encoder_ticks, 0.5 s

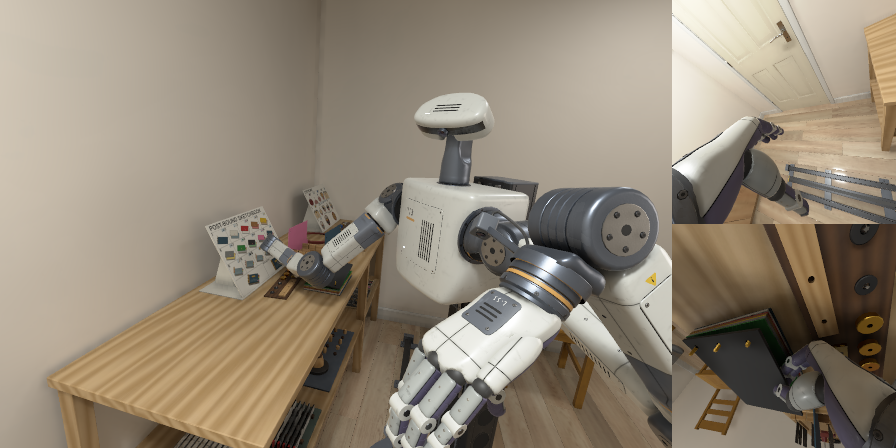R joints 45 7 77 72 88 98 106, 222 -592 54, -100 1 -5, 5 -14 -99, 0, tips 15 40 124, 24 53 126, 7 53 125, -10 43 56, -22 42 51. L joints -3 67 46 123 77 -103 16, 388 464 333, 0 0 -100, -100 0 0, 96, tips 15 12 123, 21 -106 124, 4 -106 125, -13 -107 122, -28 -104 102. Torso joints 690. Base. Camera 592 676 590, -32 -91 -25, -95 32 5
2562,2133,2928,2873,3044,3166,3254,0,15,40,124,24,53,126,7,53,125,-10,43,56,-22,42,51,2017,2811,2574,3445,2927,879,2224,96,15,12,123,21,-106,124,4,-106,125,-13,-107,122,-28,-104,102,690,0,0,2048

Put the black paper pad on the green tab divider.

2564,2133,2934,2877,3053,3162,3249,10,15,33,124,24,60,126,6,60,125,-11,42,58,-22,41,53,2017,2811,2573,3445,2927,880,2225,96,15,12,123,21,-106,124,4,-106,125,-13,-107,122,-28,-104,102,690,0,0,2048
